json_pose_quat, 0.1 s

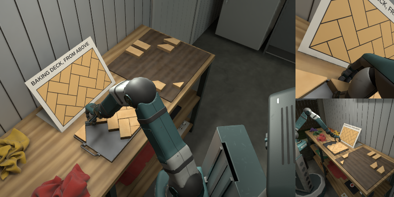R 416 -460 31, 16 0 -99, 43 -90 7, 25, tips 15 23 124, 21 59 126, 4 67 126. Base. Camera 249 348 1114, -9 -65 -76, -99 11 3
{"arm": {"position": [0.416, -0.460, 0.031], "rotation": [0.020, 0.971, 0.224, 0.079], "gripper": 0.025, "thumb": [0.015, 0.023, 0.124], "index": [0.021, 0.059, 0.126], "middle": [0.004, 0.067, 0.126]}, "base": [0.000, 0.000, 0.000]}

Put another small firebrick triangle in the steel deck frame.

{"arm": {"gripper": 0.010, "thumb": [0.016, 0.034, 0.122], "index": [0.021, 0.052, 0.123], "middle": [0.004, 0.064, 0.124]}}
